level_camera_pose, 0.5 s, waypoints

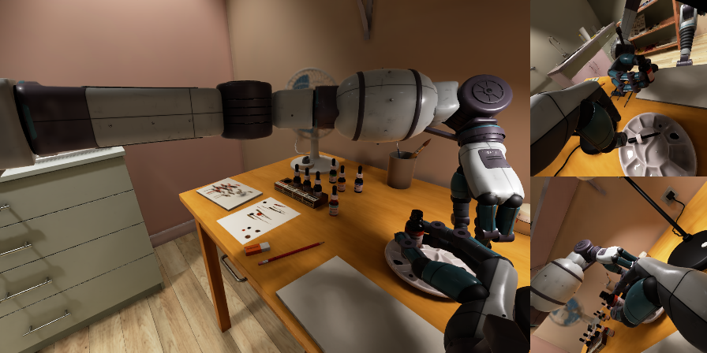R 227 267 321, -25 1 97, 97 -1 25, 19, tips 21 38 153, 34 77 155, 9 77 154. L 349 305 360, -2 100 -6, 16 6 99, 14, tips 21 -34 153, 23 -82 155, 9 -54 93. Base. Camera 410, -3 40 91, 100 7 0
R557567330475501597597499525019t500500500i500500500m500500500 L587576340498600494516506599014t500500500i500500500m500500500 B500500500

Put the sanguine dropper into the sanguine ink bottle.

R557567330475501597597499525004t504533487i498484495m499486493 L591585341503600497536502593014t500501500
